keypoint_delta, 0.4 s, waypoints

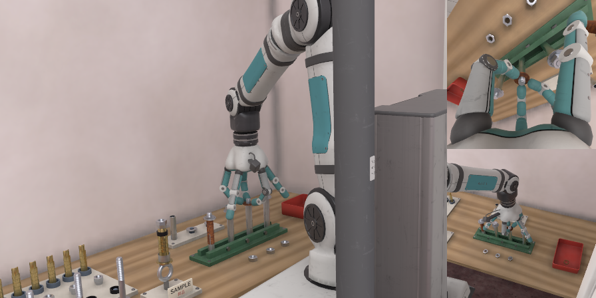R 40 419 1340, 0 100 0, -71 0 71, 23, tips 0 -20 133, 100 -33 140, 12 16 134, -11 15 133, -101 -33 139. Camera 1337, -1 20 98, 100 5 0

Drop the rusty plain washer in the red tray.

R506475506490500510511500489t500505497i500500501m497495497r503496497l500500500
